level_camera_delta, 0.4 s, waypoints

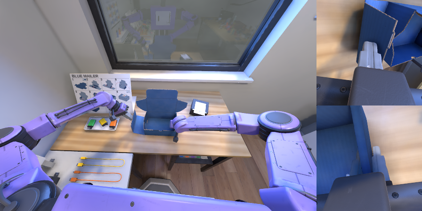R 123 657 376, 3 88 48, 100 -1 -5, 14. L -182 593 392, 53 85 -2, 84 -53 -4, 0. Base. Head 5 50. Camera 684, 0 76 64, 100 0 0

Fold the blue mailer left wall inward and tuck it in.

R500506501502500499498 L547501499500500490552 B500500500 E500501
